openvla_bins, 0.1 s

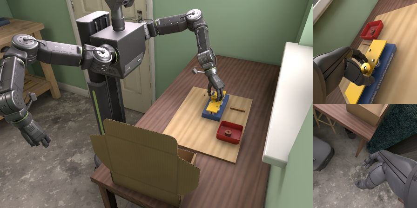R -443 130 894, -30 44 85, 75 65 -7, 43, tips 13 11 104, 20 67 105, 5 67 105, -8 34 56, -18 33 50. L 293 -36 1196, 2 80 60, -57 -49 66, 44, tips 13 -11 104, 20 -68 105, 5 -67 105, -8 -34 56, -18 -33 50. Base. Camera 770, -3 -80 -60

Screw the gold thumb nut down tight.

128 128 128 128 128 128 138 128 128 128 128 128 128 128 128 128 128 128 128 128 128 128 128 127 129 127 95 102 139 128 127 128 128 128 128 128 128 128 128 128 128 128 128 128 128 128 128
